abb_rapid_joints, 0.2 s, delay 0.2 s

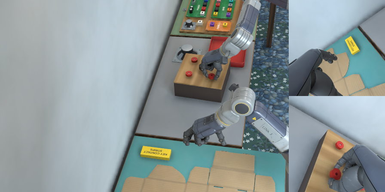R joints 20 92 -97 99 54 -89 101, 506 -58 98, 0 0 -100, 94 -33 0, 11, tips 17 28 124, 15 65 125, 7 43 73, -10 40 65, -22 39 59. L joints 61 56 -44 102 47 -98 8, 501 358 163, 0 0 -100, -100 0 0, 96, tips 15 12 123, 23 -106 124, 6 -106 125, -10 -40 66, -21 -39 60. Torso joints 513. Base. Camera 424 1342 1288, 19 -71 -67, -98 -17 -10
T_ROB_R: MoveAbsJ [20.1,91.6,-97.2,99.2,53.9,-89.3,101.0], vmax, fine, tool0;
T_ROB_R: g_MoveTo 11.2;
T_ROB_R: Set_thumb [16.6,28.1,124.1];
T_ROB_R: Set_index [15.1,65.4,125.1];
T_ROB_R: Set_middle [6.7,43.2,72.9];
T_ROB_R: Set_ring [-9.8,40.1,64.9];
T_ROB_R: Set_little [-21.6,39.4,58.9];
T_ROB_L: MoveAbsJ [60.8,55.8,-43.8,101.9,46.9,-97.8,7.8], vmax, fine, tool0;
T_ROB_L: g_MoveTo 96.0;
T_ROB_L: Set_thumb [15.1,12.3,123.0];
T_ROB_L: Set_index [23.2,-105.5,124.3];
T_ROB_L: Set_middle [5.9,-106.2,125.3];
T_ROB_L: Set_ring [-10.3,-39.9,66.3];
T_ROB_L: Set_little [-21.3,-38.9,60.0];
Set_torso [513.4];
Set_base [0.0,0.0,0.0];

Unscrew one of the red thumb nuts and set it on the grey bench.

T_ROB_R: MoveAbsJ [36.4,93.3,-97.6,103.5,63.3,-55.5,51.0], vmax, fine, tool0;
T_ROB_R: g_MoveTo 0.0;
T_ROB_R: Set_thumb [16.0,42.6,119.9];
T_ROB_R: Set_index [17.2,52.8,120.9];
T_ROB_R: Set_middle [6.8,43.3,68.4];
T_ROB_R: Set_ring [-9.8,40.1,60.7];
T_ROB_R: Set_little [-20.6,40.4,55.9];
T_ROB_L: MoveAbsJ [60.6,56.4,-43.5,101.7,47.2,-98.1,7.9], vmax, fine, tool0;
T_ROB_L: Set_thumb [15.1,12.0,123.1];
T_ROB_L: Set_index [23.3,-105.6,124.3];
T_ROB_L: Set_middle [6.0,-106.2,125.3];
T_ROB_L: Set_ring [-10.4,-39.9,66.7];
T_ROB_L: Set_little [-21.7,-38.7,60.2];
Set_torso [509.6];
Set_base [-0.1,0.0,0.0];
